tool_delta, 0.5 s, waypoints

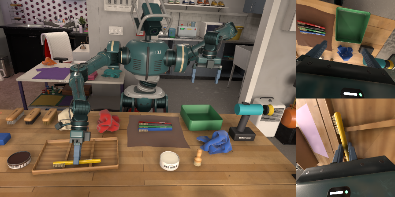R -248 576 617, 1 85 -53, -14 52 84, 17. L 305 339 968, 0 100 0, 100 0 3, 110. Base. Camera 604, 2 43 90, 100 -6 0

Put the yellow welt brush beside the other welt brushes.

R500491482500500500490 B500500500
